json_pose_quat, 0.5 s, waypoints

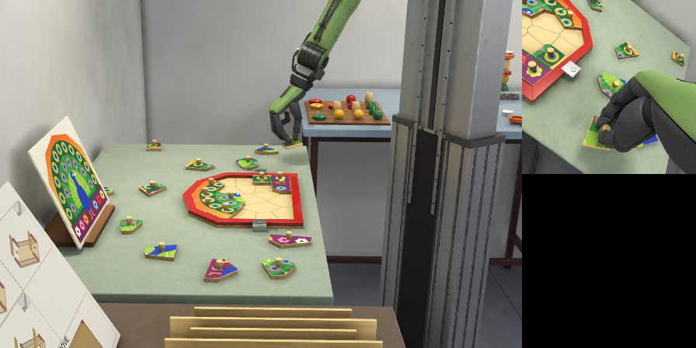R 75 -384 858, -16 16 -97, 89 -39 -22, 5, tips 15 35 124, 24 54 126, 7 56 126, -10 41 60. Base. Camera 1069 1148 1404, -48 -81 -34, -86 50 1
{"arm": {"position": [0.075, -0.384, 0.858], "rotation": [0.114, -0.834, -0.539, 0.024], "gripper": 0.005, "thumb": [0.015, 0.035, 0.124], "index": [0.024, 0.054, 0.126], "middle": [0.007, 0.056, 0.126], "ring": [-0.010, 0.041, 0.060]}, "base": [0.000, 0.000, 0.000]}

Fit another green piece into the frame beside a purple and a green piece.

{"arm": {"position": [0.076, -0.365, 0.856], "rotation": [0.143, -0.886, -0.441, 0.013], "gripper": 0.000, "thumb": [0.016, 0.043, 0.122], "index": [0.023, 0.050, 0.124], "middle": [0.006, 0.052, 0.124], "ring": [-0.010, 0.041, 0.059]}}
